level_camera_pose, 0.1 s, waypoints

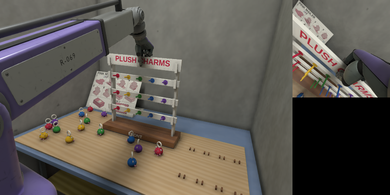R -18 108 907, 4 100 -5, 39 3 92, 5, tips 16 37 121, 23 58 122, 6 57 123, -7 29 63, -17 31 57. Base. Camera 515, 1 30 95, 100 -4 0
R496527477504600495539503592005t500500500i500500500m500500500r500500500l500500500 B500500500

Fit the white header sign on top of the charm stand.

R496529476503600495539504592000t506541472i497479491m498476486r500499500l501500501
